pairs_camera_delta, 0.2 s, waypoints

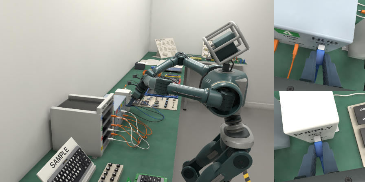R -22 49 1823, -54 77 35, 19 -30 93, 14. L -50 89 1698, -54 76 36, 20 -30 93, 14. Base. Camera 1544, 4 -95 -31

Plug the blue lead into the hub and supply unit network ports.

R: position x=-12 y=-1 z=+2 rotation rx=+0.1 ry=-0.2 rz=+0.5 grip=-14 | L: position x=-11 y=-1 z=+2 rotation rx=+0.1 ry=-0.1 rz=+0.4 grip=-14 | base forward=+0 left=+0 turn_left=+0.0
